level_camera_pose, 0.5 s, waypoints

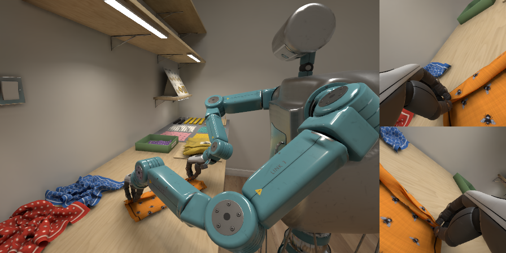R 18 414 787, -14 98 16, -66 -21 72, 0, tips 16 43 122, 21 57 124, 4 58 124. L -199 409 612, -14 98 16, 68 21 -70, 0, tips 16 -41 123, 21 -56 125, 4 -55 124. Base. Camera 1220, 0 22 98, 100 -1 0
R504603447486598516434479572000t500500500i500500500m500500500 L450602403486598516568521430000t500500500i500500500m500500500 B500500500

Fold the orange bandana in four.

R506605445498600502433497574000t500506498i500496499m500499500 L452605401497600502570503428000t500493498i499508497m500502499
